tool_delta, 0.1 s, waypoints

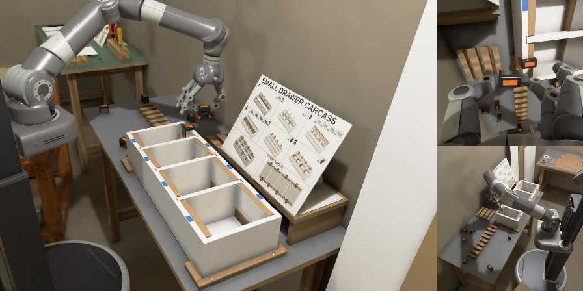R -26 620 1354, -11 99 -3, -93 -12 -34, 37, tips 0 -32 175, 30 94 176, 0 28 177, -30 95 176. Base. Camera 835, 2 50 87, 100 -5 0

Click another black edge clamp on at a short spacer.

R571520505500501497485t500528490i500500500m500460481r500501499 B499500500
